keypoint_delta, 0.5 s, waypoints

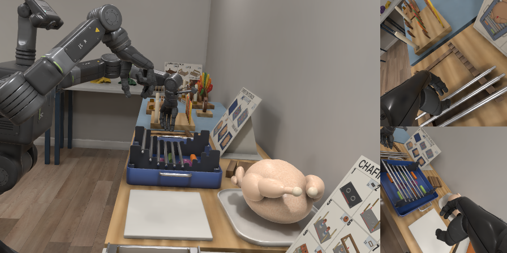R -140 166 1157, 0 100 0, 88 0 48, 32, tips 15 23 124, 23 71 125, 7 70 126, -10 40 66, -21 39 60. L -52 419 1869, 5 95 -32, 17 -32 -93, 16, tips 16 -31 124, 21 -62 126, 4 -62 125, -13 -62 122, -28 -65 109. Base. Camera 1349, 2 21 98, 100 -8 0

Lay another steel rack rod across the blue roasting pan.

R500500500504500502496500497t500501500i500500500m500499500l500500500 L499542498502500503503498495t500501500i500501500m500500500r500500500l500500500 B500500500
